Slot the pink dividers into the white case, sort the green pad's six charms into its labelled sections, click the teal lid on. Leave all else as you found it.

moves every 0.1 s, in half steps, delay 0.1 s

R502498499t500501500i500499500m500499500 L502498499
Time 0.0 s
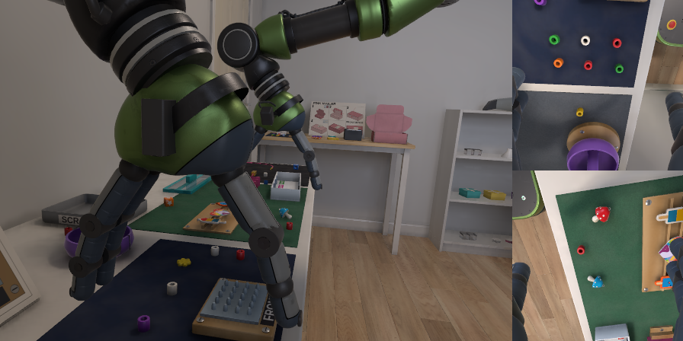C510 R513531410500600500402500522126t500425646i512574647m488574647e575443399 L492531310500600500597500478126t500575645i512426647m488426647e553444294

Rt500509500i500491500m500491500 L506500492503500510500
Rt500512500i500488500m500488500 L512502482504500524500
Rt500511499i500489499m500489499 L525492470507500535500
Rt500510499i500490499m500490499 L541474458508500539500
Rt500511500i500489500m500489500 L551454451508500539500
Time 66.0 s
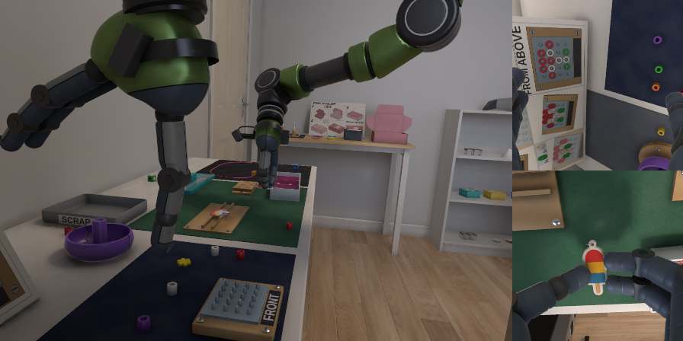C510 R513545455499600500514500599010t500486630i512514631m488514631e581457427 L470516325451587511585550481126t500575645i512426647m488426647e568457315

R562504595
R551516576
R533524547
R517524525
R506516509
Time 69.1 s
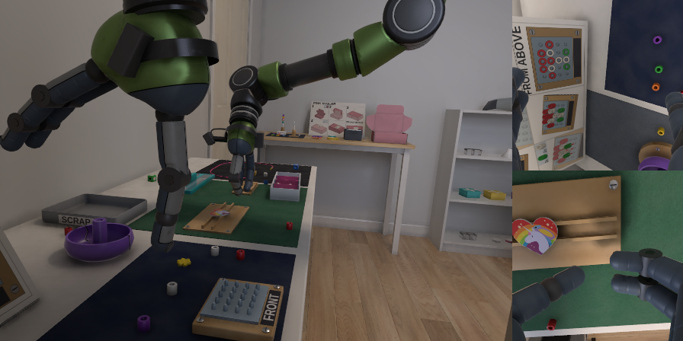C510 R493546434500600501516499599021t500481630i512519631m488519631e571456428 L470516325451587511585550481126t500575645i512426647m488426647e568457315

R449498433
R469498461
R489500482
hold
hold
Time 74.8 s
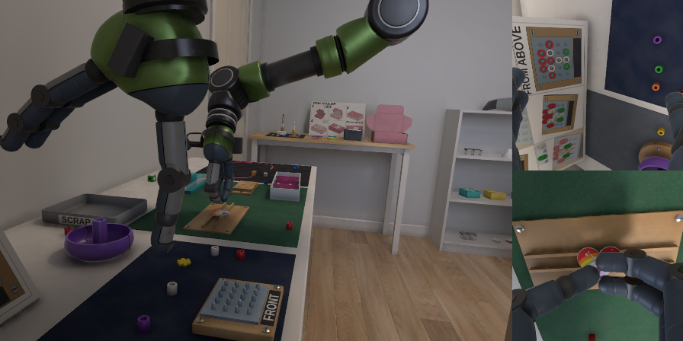C510 R485548424500600500515500599011t500485630i512514631m488514631e565455427 L470516325451587511585550481126t500575645i512426647m488426647e568457315

Rt500487499i500513499m500513499
hold
Ri500503500m500503500
hold
hold
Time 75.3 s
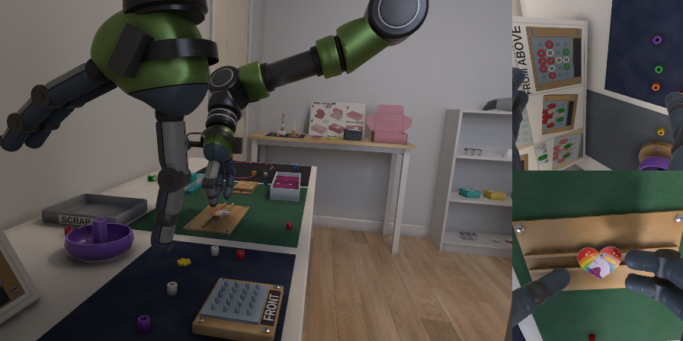C510 R485548424500600500515500599045t500468629i512531631m488531631e565455427 L470516325451587511585550481126t500575645i512426647m488426647e568457315

R502512501500498500500
R501524502500496500500
R501530502
R501526502500496500500
R502518501
R502508499
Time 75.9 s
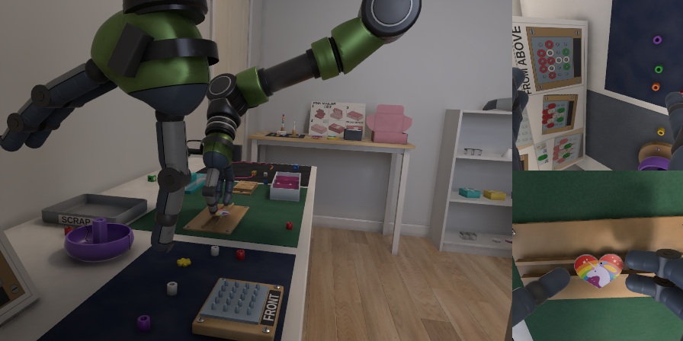C510 R485552424500600500512500599046t500468629i512531631m488531631e561454428 L470516325451587511585550481126t500575645i512426647m488426647e568457315

hold
hold
hold
Rt500504500i500496500m500496500
Rt500505500i500495500m500495500
Rt500505500i500495500m500495500
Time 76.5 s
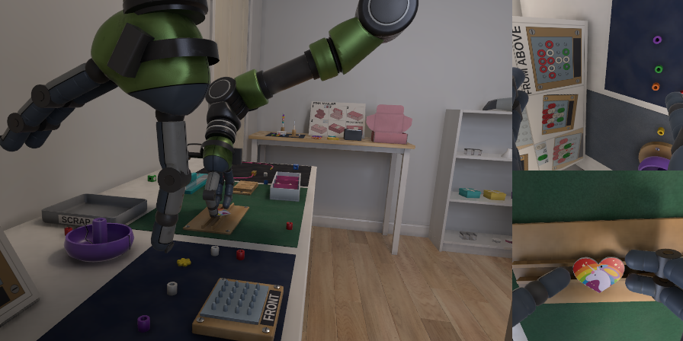C510 R485553424500600500512500599044t500469629i512530631m488530631e560453428 L470516325451587511585550481126t500575645i512426647m488426647e568457315

Rt500505500i500495500m500495500
Rt500505500i500495500m500495500
Rt500505500i500495500m500495500
Rt500500499i500498500m500499500
Rt500502499i500498499m500498499
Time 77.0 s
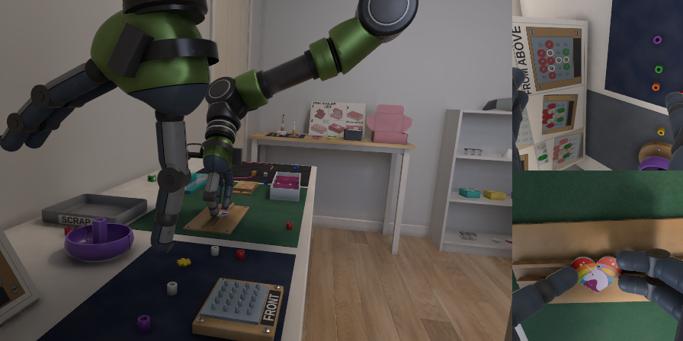C510 R485553424500600500512500599032t500475630i512524631m488524631e561454428 L470516325451587511585550481126t500575645i512426647m488426647e568457315

Rt500504497i500497498m500497498
R502492499t500505498
R502484499
R502474499
R502468499
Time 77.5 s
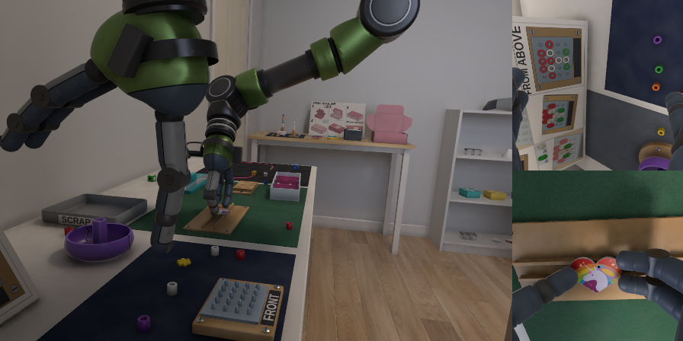C510 R485551424500600500512500599032t500475629i512523631m488525631e562454428 L470516325451587511585550481126t500575645i512426647m488426647e568457315

R502474499
hold
hold
hold
hold
R515494525500508500500
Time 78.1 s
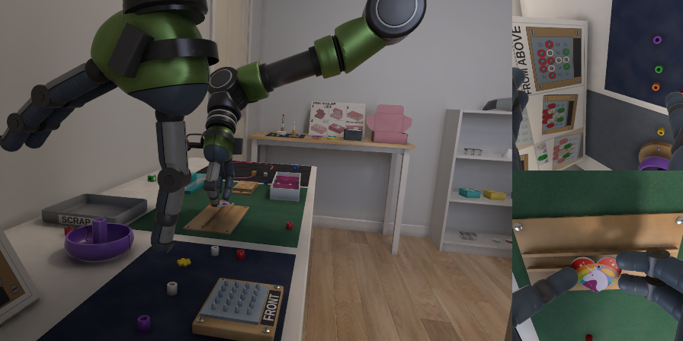C510 R485548424500600500512500599032t500475629i512523631m488525631e564454427 L470516325451587511585550481126t500575645i512426647m488426647e568457315

R528490553500514500500
R547486585502524499500
R558482605502528499500
R563482616502532499500
R566484619502532499500
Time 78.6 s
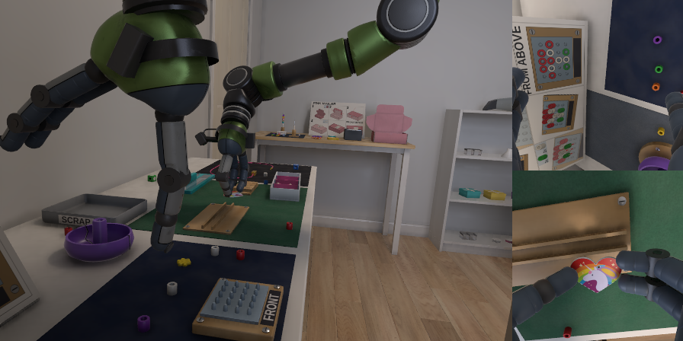C510 R494545441500600500527500596032t500475629i512523631m488525631e573456428 L470516325451587511585550481126t500575645i512426647m488426647e568457315

R566488619502534499500
R566490619502534499500
R566492619502534499500
R565494622502532499500
R567498621502532499500
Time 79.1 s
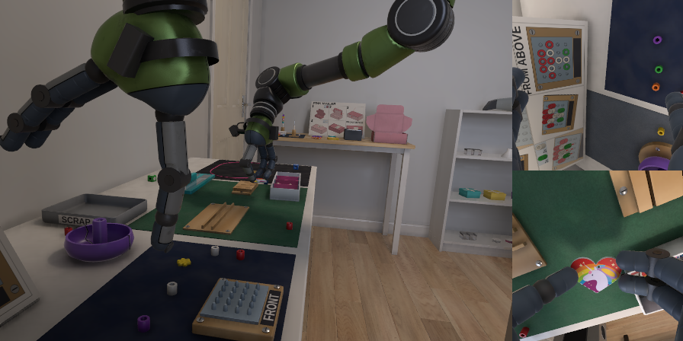C510 R508543465500600500550500587032t500475629i512523631m488525631e579457429 L470516325451587511585550481126t500575645i512426647m488426647e568457315

R567502621502534499500
R566504619502534499500
R564506618502532499500
R558512605501528498500
R548516589501524498500
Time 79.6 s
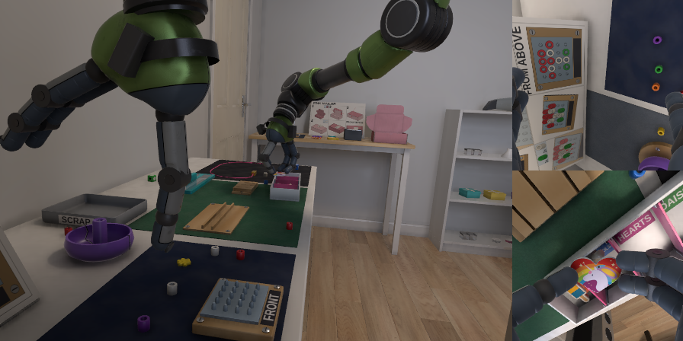C510 R521545490500600500568500573032t500475629i512523631m488525631e578456436 L470516325451587511585550481126t500575645i512426647m488426647e568457315

R531518556501516498500
R516516529
R506512507
hold
hold
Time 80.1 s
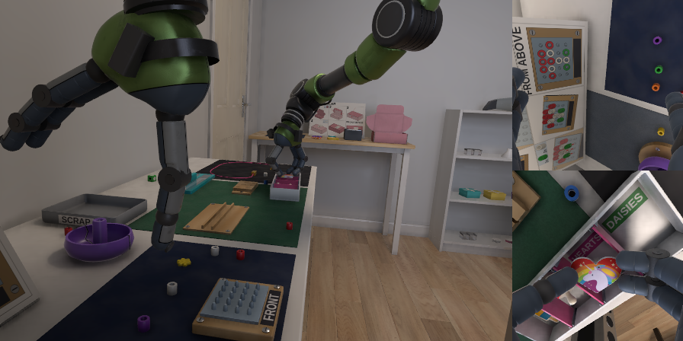C510 R525548497501600500573499568032t500475629i512523631m488525631e576455441 L470516325451587511585550481126t500575645i512426647m488426647e568457315

hold
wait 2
Rt500502499i500499499m500498499
Rt500499500i500499500m500499500
Rt500498500i500502500m500502500
Rt500497500i500503500m500503500
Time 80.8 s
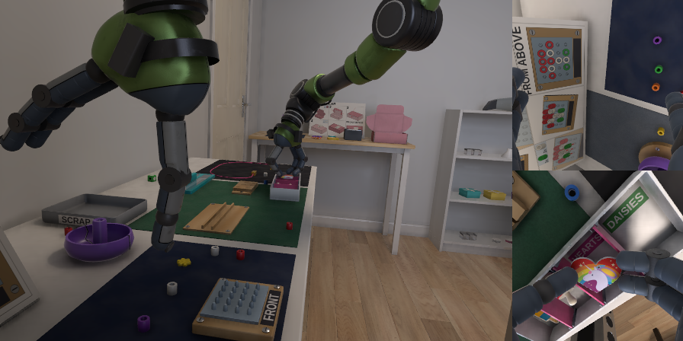C510 R525548497501600501573499568032t500474629i512523630m488524631e576455441 L470516325451587511585550481126t500575645i512426647m488426647e568457315

Rt500497500i500505500m500504500
hold
hold
hold
R498494484501498502500
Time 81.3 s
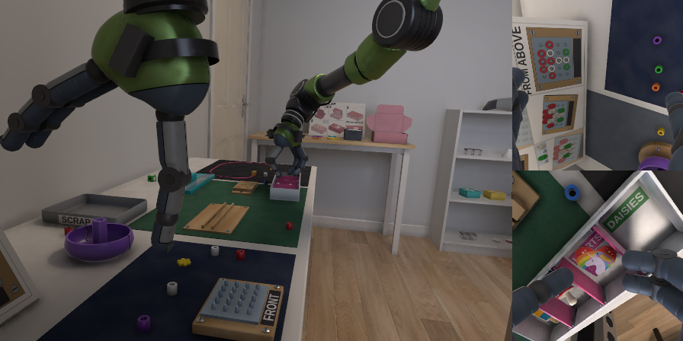C510 R525548497501600501573499568040t500471629i512528631m488528631e576455441 L470516325451587511585550481126t500575645i512426647m488426647e568457315

R487486458501492502500
R476482426500484500500
R467482397500478500500
R460484378500474500500
R457486369500472500500
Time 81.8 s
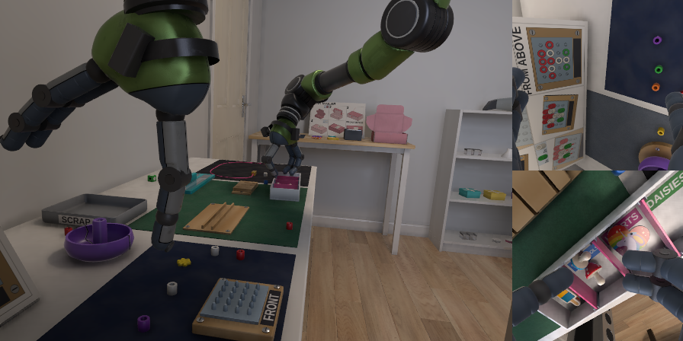C510 R520545482501600501565499576040t500471629i512528631m488528631e580457432 L470516325451587511585550481126t500575645i512426647m488426647e568457315

R457488367500472500500
R457488369498472501500
R457488369499472502500
R455488369499472502500
R457488369499472502500
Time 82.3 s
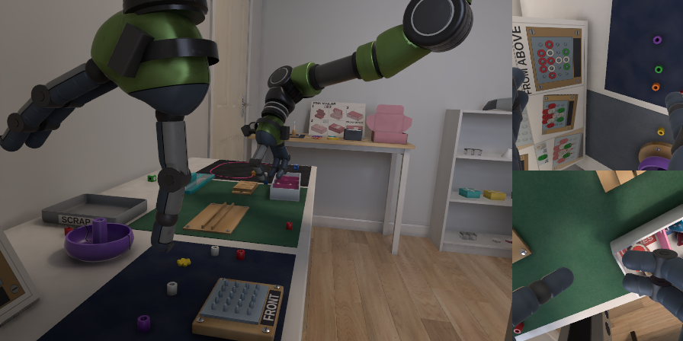C510 R510543455501600502549498587040t500471629i512528630m488528631e585457424 L470516325451587511585550481126t500575645i512426647m488426647e568457315

R455488369498472501500
R457488367498472501500
R455488367498472501500
R455488367496472501500
R455488369496472501500
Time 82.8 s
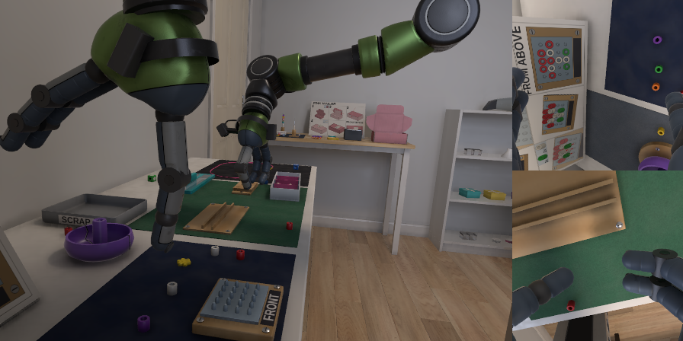C510 R501541431501600502532498595040t500471629i512528630m488528631e586457423 L470516325451587511585550481126t500575645i512426647m488426647e568457315

R455486369498472501500
R455486367498472501500
R455488367498472501500
R455488367498470501500
R454488370498472501500
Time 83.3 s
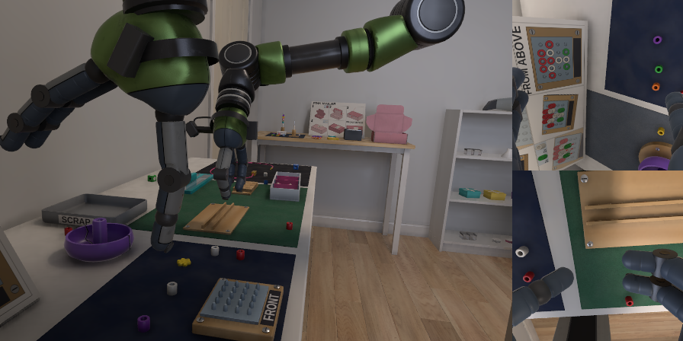C510 R490538400500600502510498600040t500471629i512528630m488528631e574456422 L470516325451587511585550481126t500575645i512426647m488426647e568457315

R453486370498472501500
R456486371496472501500
R459486374498472501500
R467488399498478501500
R480492439
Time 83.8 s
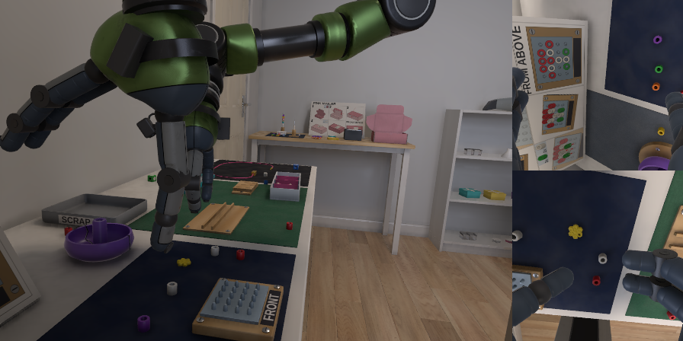C510 R480536374500600501490499599040t500471629i512528630m488528631e557452414 L470516324452587511585550481126t500575645i512426647m488426647e568457315

R493496475
hold
hold
hold
hold
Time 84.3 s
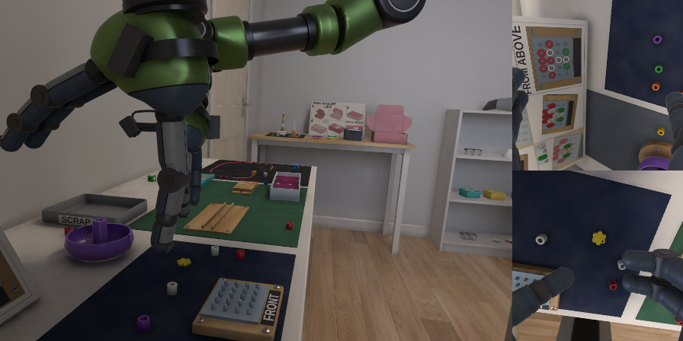C510 R479536371500600501488499599040t500471629i512528630m488528631e555451413 L470516324451587511585550481126t500575645i512426647m488426647e568457315

hold
R502504499 L502504499
R502516499e498518501 L502516501e498518501
R502534499e498536501 L502534501e498536501
R502552501e498550501 L502552501e498552501
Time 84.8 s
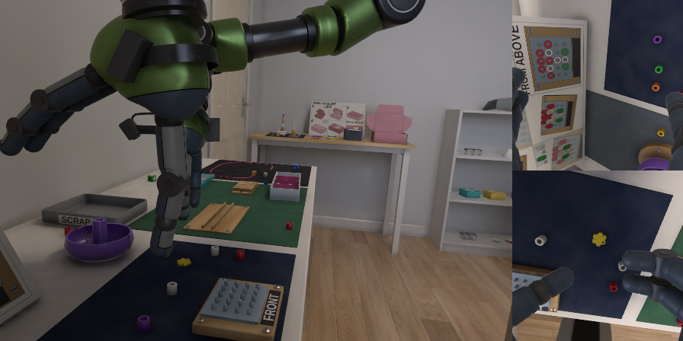C510 R479538371500600501488499599040t500471629i512528631m488528631e555454413 L470518324451587511585550481126t500575645i512426647m488426647e568459315

R502560501e498554499 L502558501e498554501
R502558501e498554499 L502558499e498554501
R502546499e500554500 L502548499e500554500
R500528500e502540501 L502530499e500540500
L502512501
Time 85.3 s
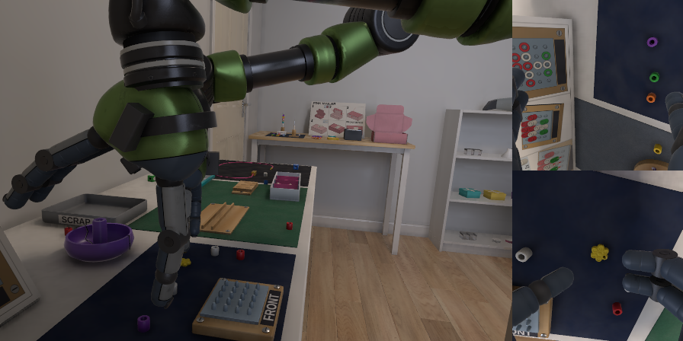C510 R479549371500600501488499599040t500471629i512528630m488528631e555465413 L470529324451587511585550481126t500575645i512426647m488426647e568470315

R502502501
hold
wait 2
R499514502t500505500i500495500m500495500
R497526503498498501500
R497534505t500505500i500495500m500495500
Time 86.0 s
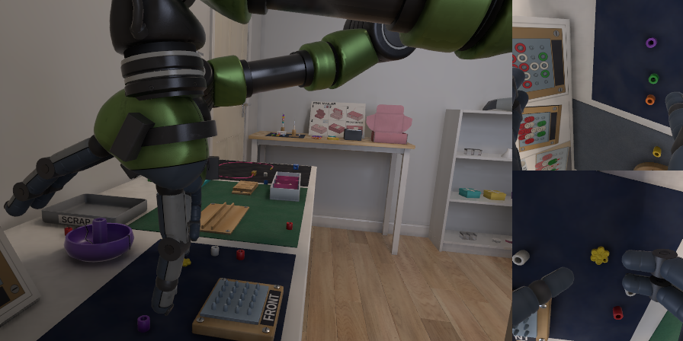C510 R479551371500600501488499599036t500473629i512526630m488526631e554465413 L470530324451587511585550481126t500575645i512426647m488426647e568471315

R499532502t500501500i500499500m500499500
R501522502t500503499i500498499m500497499
Rt500501500i500499500m500499500
Rt500503499i500498500m500497499
Rt500499500i500501500m500500501
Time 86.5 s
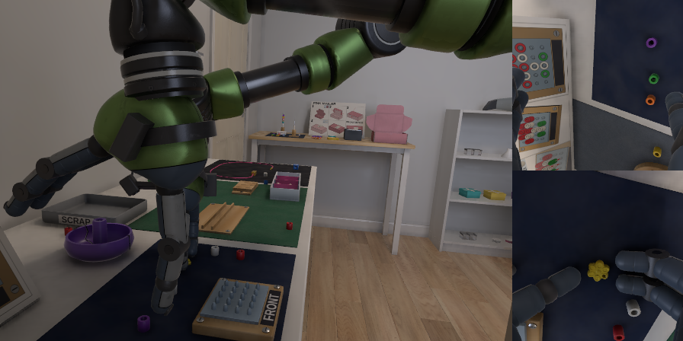C510 R479556371500600500487500599026t500478629i512522630m488522630e552464412 L470530324451587511585550481126t500575645i512426647m488426647e568471315

Rt500499500i500499500m500499500
Rt500499501
Rt500504501i500496501m500495500
Ri500496501m500495500
Rt500505500i500495500m500495500
Rt500505500i500495500m500495500
Rt500505500i500495500m500495500
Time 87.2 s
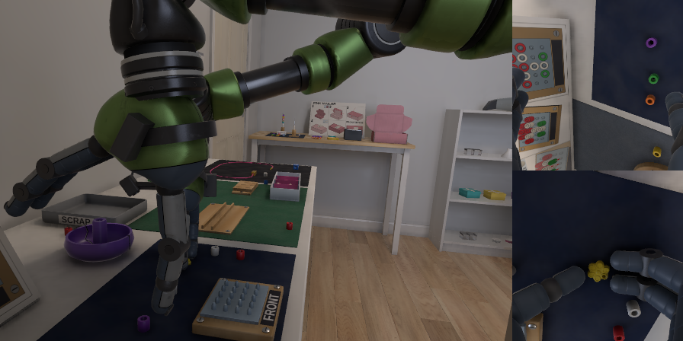C510 R479556371500600500487500599018t500482630i512518631m488516631e552464412 L470530324451587511585550481126t500575645i512426647m488426647e568471315

Rt500505500i500495500m500495500
Rt500505500i500495500m500495500
Rt500499500i500495500m500500499
Rt500498500i500495500m500500499
Ri500495500
